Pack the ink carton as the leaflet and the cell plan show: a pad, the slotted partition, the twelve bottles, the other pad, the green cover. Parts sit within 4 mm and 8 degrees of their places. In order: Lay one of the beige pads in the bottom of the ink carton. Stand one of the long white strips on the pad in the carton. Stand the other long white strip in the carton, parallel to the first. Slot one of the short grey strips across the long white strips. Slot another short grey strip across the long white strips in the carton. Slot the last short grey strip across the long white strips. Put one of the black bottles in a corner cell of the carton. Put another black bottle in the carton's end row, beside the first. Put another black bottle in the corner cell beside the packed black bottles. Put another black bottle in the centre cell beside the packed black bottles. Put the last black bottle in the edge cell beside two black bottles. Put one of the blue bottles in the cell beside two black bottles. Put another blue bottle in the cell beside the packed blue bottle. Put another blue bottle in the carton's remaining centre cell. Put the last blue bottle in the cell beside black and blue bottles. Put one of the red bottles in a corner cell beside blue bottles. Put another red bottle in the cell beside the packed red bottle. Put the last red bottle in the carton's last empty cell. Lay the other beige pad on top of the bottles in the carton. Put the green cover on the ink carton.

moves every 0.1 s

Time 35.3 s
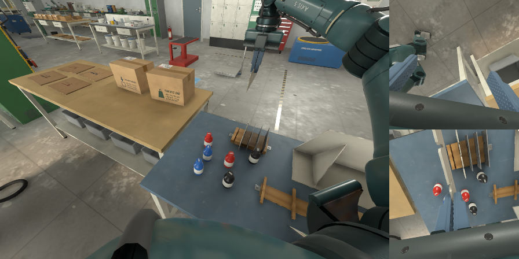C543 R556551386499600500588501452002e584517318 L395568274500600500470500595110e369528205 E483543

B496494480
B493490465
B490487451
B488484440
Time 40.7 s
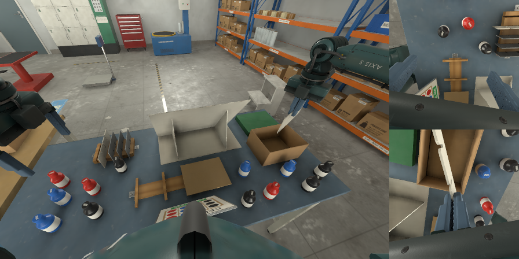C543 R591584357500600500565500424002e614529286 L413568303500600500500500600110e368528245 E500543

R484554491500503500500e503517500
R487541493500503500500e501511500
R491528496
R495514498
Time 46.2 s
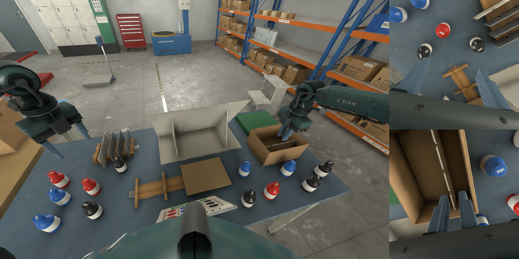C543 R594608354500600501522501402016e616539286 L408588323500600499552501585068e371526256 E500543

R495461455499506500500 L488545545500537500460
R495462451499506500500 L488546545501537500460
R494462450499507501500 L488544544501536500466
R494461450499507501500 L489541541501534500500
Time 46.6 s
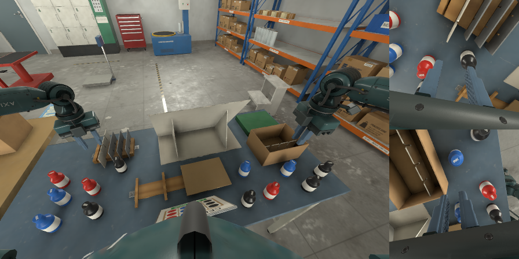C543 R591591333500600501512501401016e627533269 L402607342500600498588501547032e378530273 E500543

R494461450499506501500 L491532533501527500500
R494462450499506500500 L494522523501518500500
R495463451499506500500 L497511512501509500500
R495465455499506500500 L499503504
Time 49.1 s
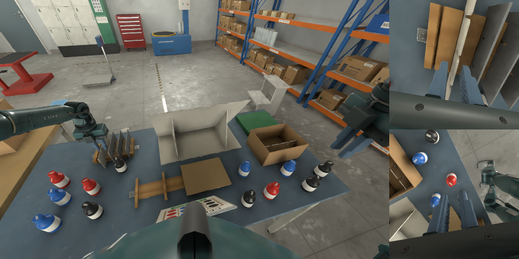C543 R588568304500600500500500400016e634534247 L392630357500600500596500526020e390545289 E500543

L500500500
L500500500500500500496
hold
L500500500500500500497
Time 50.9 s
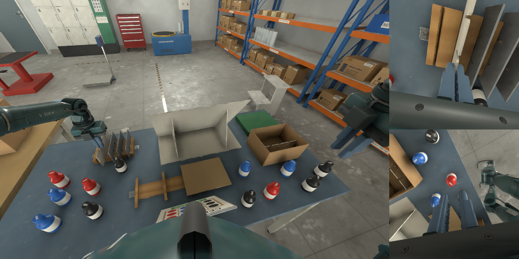C543 R588568303500600500500500400016e634534247 L392627357500600500596500526002e389543288 E500543

Re500501500 L501466500500499500500e494480494
L504455498500496500500e493474492
L507446496500493500500
L511441493500491500500
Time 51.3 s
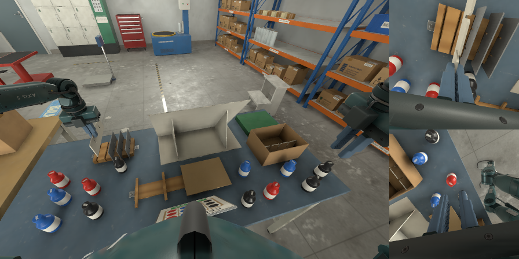C543 R588568304500600500500500400016e634534247 L394605356500600500594500533002e386533285 E500543

L516443490499490500500
L519452488499491500500
L519462488500492500500
L517475490500488500500
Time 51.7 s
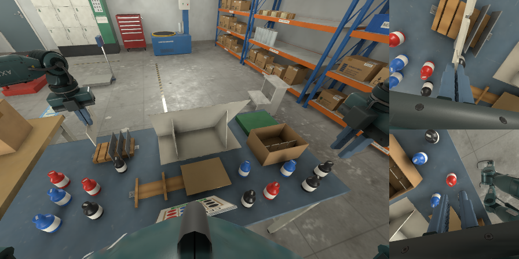C543 R588568304500600500500500400016e634534247 L402586351500600501589500546002e383525279 E500543

L514484492499482499500e500490496
L515488491499474499500e500490496
L519487488500467500500e499491495
L523489485500464500500e498492494
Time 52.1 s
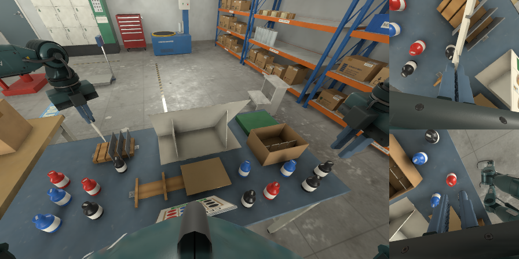C543 R588568304500600500500500400016e634534247 L409580346500600500563500578002e382520277 E500543

L525492484500464500500e499492495
L528496483500463500500
L530499482500463500500
L529500482500463499500
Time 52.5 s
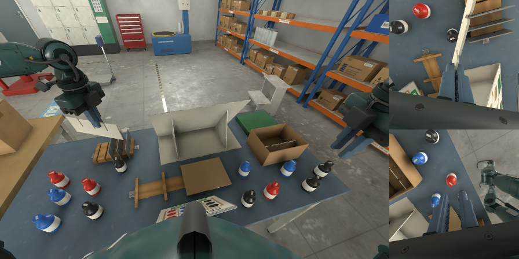C543 R588568304500600500500500400016e634534247 L422579339499600500514500599002e382518276 E500543

L527501483500464499500
L525502484499465499500e504492501
L524503485499466500500
L521502487500472500500
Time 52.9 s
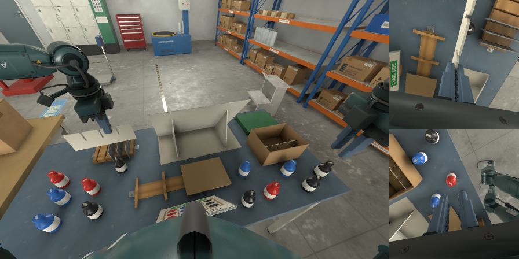C543 R588568303500600500500500400016e634534247 L432579332500600500464500593002e384515276 E500543

L520503487500477500500
L526504483500474499500
L534506478500469499500e511489508
L537508476500466500500
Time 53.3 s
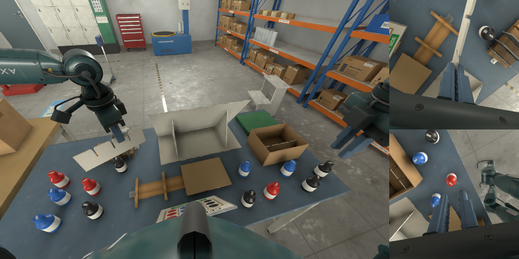C543 R588568304500600500500500400016e634534247 L444582325500600500430500571002e387512278 E500543

L536508477499465500500
L529508482499470499500
L520506487499478499500
L510503493500488500500
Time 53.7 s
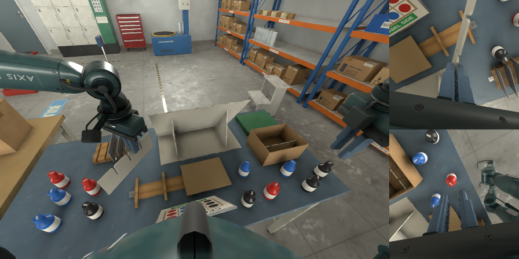C543 R588569303500600500500500400016e634534247 L455585318500600500408500539002e392508283 E500543

L503501497500496500500
L500500500
hold
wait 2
B500499499
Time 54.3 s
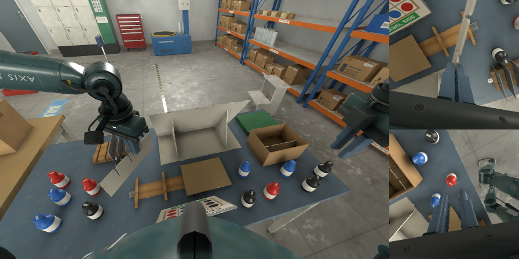C543 R588569304500600500500500400016e634534247 L456585318500600500408500538002e393508283 E500543

B500494495
B501488489
B501481482
B501476477
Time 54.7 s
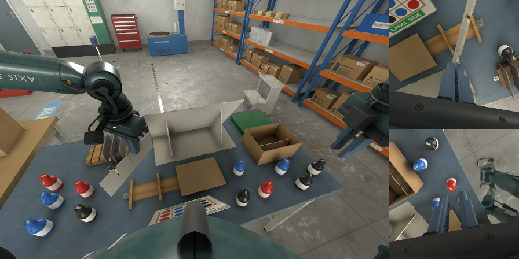C543 R588568303500600500500500400016e635534247 L456585318500600500408500538002e393508283 E500543

B501471473
B501468471
B501465468
B501465467
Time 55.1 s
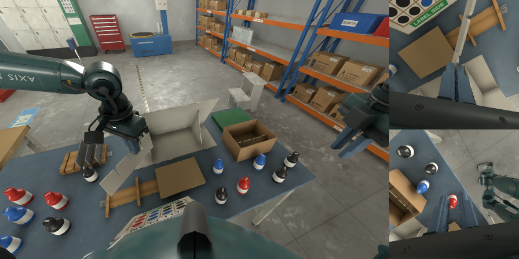C543 R588569303500600500500500400016e634534247 L456585318500600500408500538002e393508283 E500543

B501465467
B501466469
B501469471
B501473474
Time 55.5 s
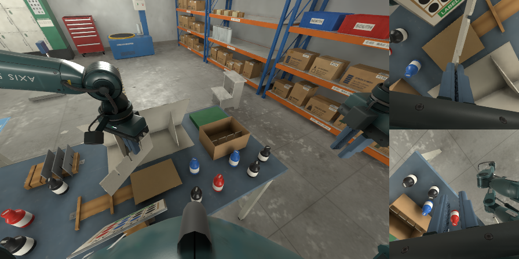C543 R588569304500600500500500400016e634534247 L455585318500600500408500538002e393508283 E500543

B500478479
B500483485
B500490490
B501495495
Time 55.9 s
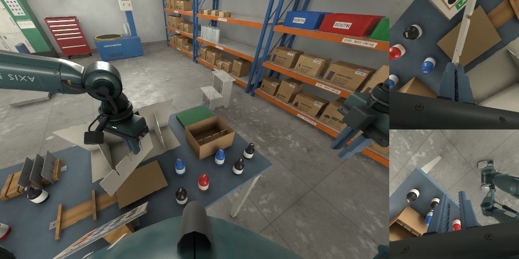C543 R588569304500600500500500400016e634534247 L455585318500600500408500538002e393508283 E500543

B504496494
B509490487
B515482478
B520474469
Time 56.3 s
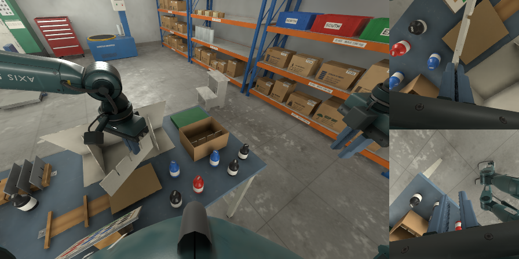C543 R588568304500600501500501400016e635534248 L456585318500600500408500538002e393508284 E500543

B524469463
B526467460
B527466459
L500500500500499500500 B526467460
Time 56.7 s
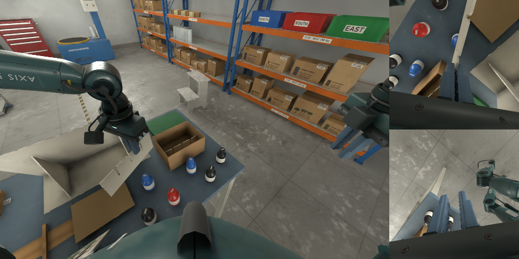C543 R588569303500600500500500400016e634534247 L456585318500600500408500538002e393508283 E500543

B523470463
B519475469
B514481477
B509489486
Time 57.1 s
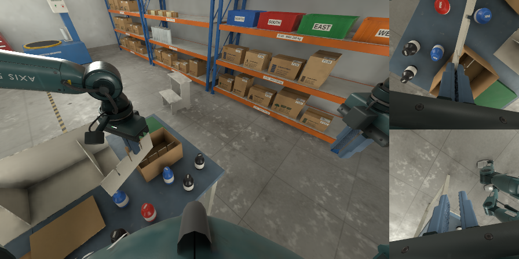C543 R588569303500600500500500400016e634534247 L455585318500600500407500537002e393508283 E500543

hold
hold
hold
hold
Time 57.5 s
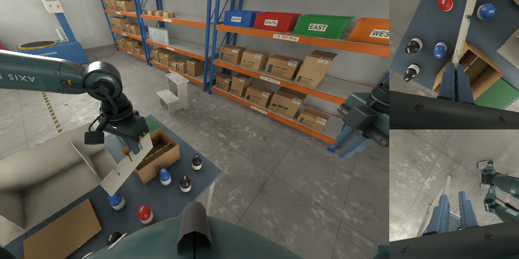C543 R588568304500600500500500400016e635534248 L456585318500600500407500537002e393508284 E500543

hold
hold
hold
L500504513
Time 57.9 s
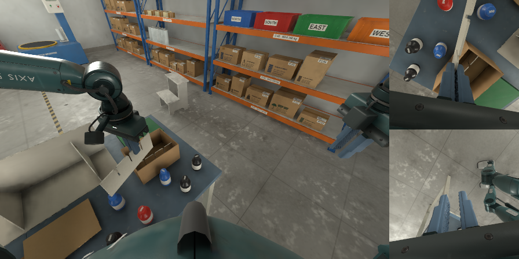C543 R588569304500600500500500400016e634534247 L456585318500600500407500537002e393508283 E500543

L501509529
L502514544
L503517555
L503518561
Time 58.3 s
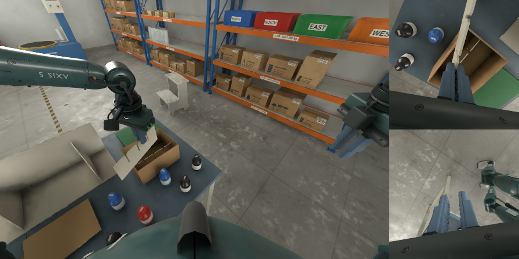C543 R588569304500600500500500400016e634534247 L456590335500600499407500537002e400513292 E500543

L502519562e531518527
L502519561
L502517557
L502514545
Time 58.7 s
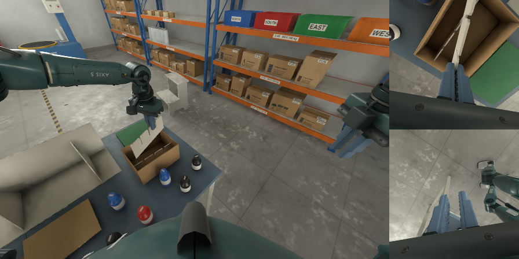C543 R588569304500600500500500400016e634534247 L457597357500600499407500538002e414522303 E500543

L501509530
L500504515501500500500
L500501505
hold
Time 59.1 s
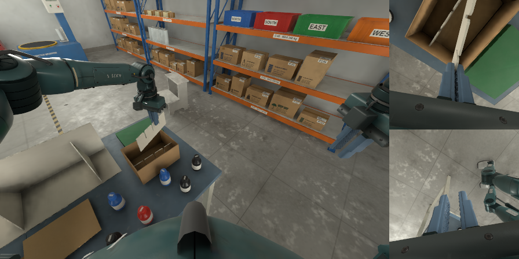C543 R588569304500600500500500400016e634534247 L457600368500600500407500538002e420527306 E500543

hold
L491501495500500500509
L483503490500499500500
L479503487
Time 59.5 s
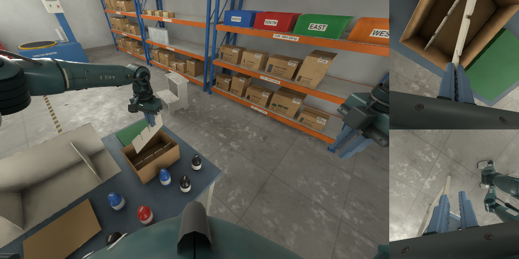C543 R588569304500600500500500400016e634534247 L453601366500600500407500537002e416526305 E500543

L481504487
L488507492
L496512497
L499515500
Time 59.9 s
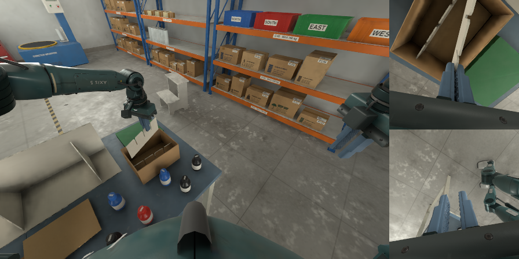C543 R588569304500600500500500400016e634534247 L448604363500600500407500537002e411527303 E500543

L500517500500501500500
L502518499500507500500
L504521498500515500500
L504522498501518500500
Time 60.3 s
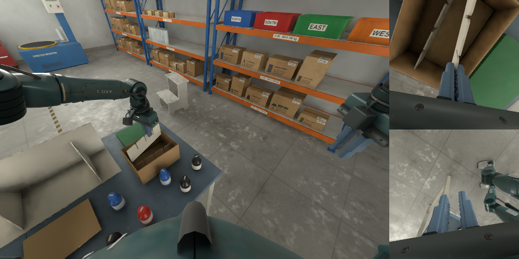C543 R588569304500600500500500400016e634534247 L449613362500600500413500550002e412531304 E500543

L504523498501518500500
L503523498500517500500
L503523498500515500500e506510503
L502522498500510500500
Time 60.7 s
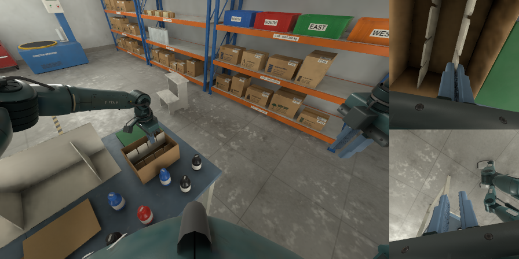C543 R588568303500600500500500400016e634534247 L450623362500600500427500569002e413536305 E500543

L501518499500506500500
L500514499
L500509500
L500505500
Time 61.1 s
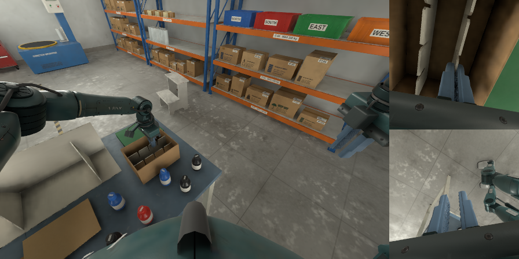C543 R588568304500600500500500400016e634534247 L450628362500600500430500571002e415539306 E500543

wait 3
L500500500
L500501500
L500503499
L501503499500500500510
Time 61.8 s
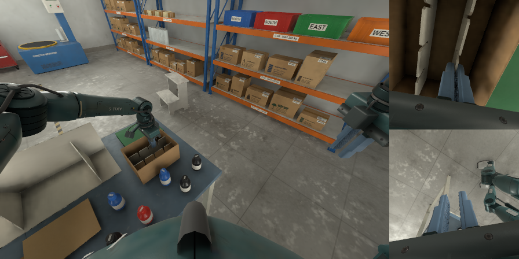C543 R588568304500600500500500400016e634534247 L450629361500600500430500571002e415540306 E500543

L500502500500500500506
hold
L500499500
L500498500
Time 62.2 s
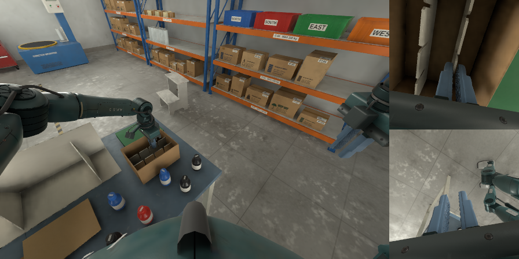C543 R588568304500600500500500400016e634534247 L451629361500600500430500571007e415540306 E500543

L500497500
L500497500500500500509
L500497500
L500497500
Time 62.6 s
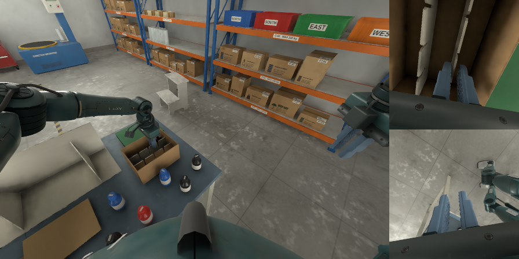C543 R588568304500600500500500400016e634534247 L451628361500600500430500571011e415540305 E500543

L500497500
L500497500
hold
L500499500
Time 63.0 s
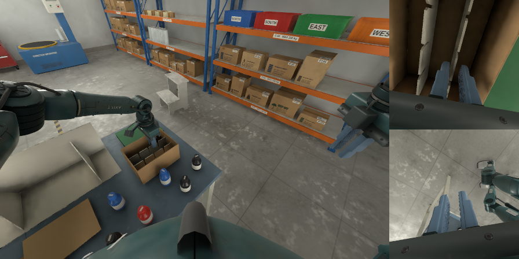C543 R588568304500600500500500400016e634534247 L451627361500600500430500571016e414539305 E500543

hold
hold
hold
L500491500
L500481500
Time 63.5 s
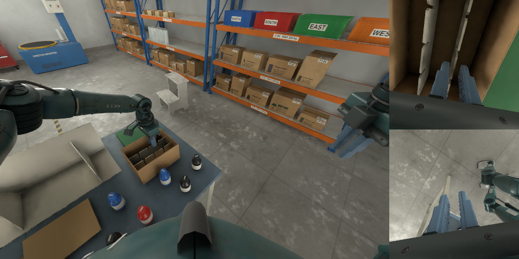C543 R588568303500600500500500400016e634534247 L451624361500600500430500571016e414538305 E500543

L500471499
L500466495
L500468483
L500474468
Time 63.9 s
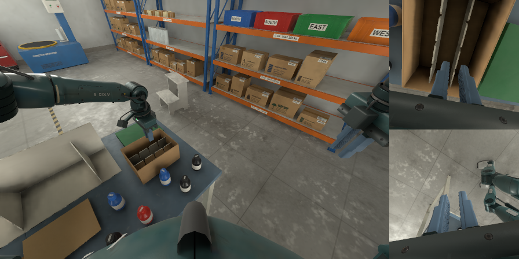C543 R588568303500600500500500400016e634534247 L451613358500600500430500571016e409530302 E500543

L499480457500501500500
L499483453e475478480
L500488460
L500492472
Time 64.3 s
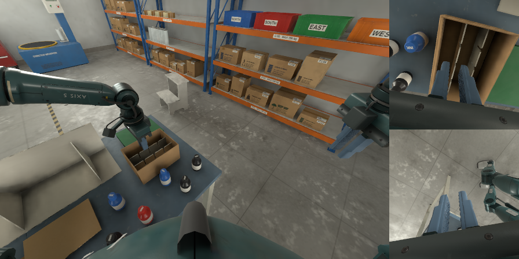C543 R588569304500600500500500400016e634534248 L451605339500600501430499571016e399522295 E500543

L500497486
L500499496
hold
hold
B499501501
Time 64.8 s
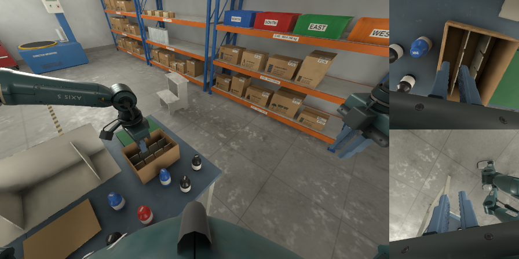C543 R588569303500600500500500400016e634534247 L451605336500600500430500571016e398521293 E500543

B495505503
B491510507
B486516511
B481520515
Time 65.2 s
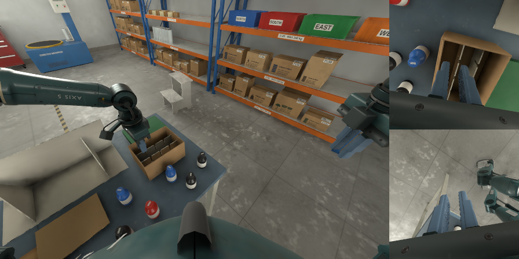C543 R588569303500600500500500400016e635534247 L451605336500600500430500571016e399521295 E500543

B477524517
B474528520
B471531522
B468534524
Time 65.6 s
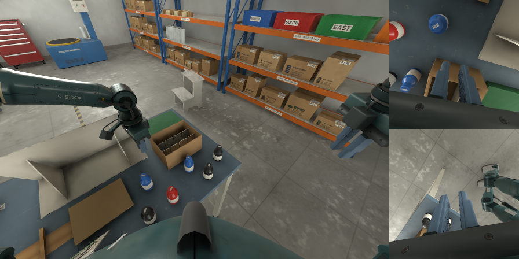C543 R588569303500600500500500400016e636534248 L451605336500600500430500571016e400521296 E500543

B466535525
B466536526
B466536527
B466535526
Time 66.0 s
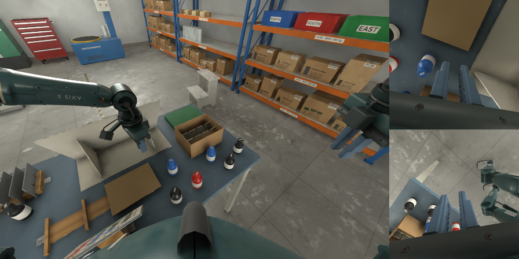C543 R588569303500600500500500400016e637534248 L451605336500600500430500571016e400521296 E500543

B467534525
B469532523
B472530521
B476526519
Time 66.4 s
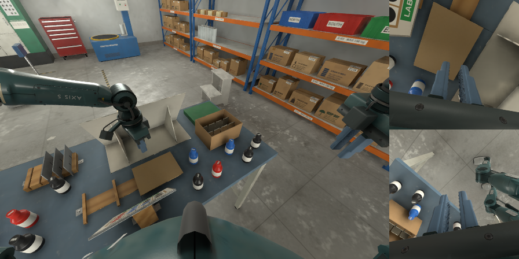C543 R588569304500600500500500400016e636534248 L451605337500600500430500572016e400521295 E500543

B480522516
B484517513
B488513509
B493508505
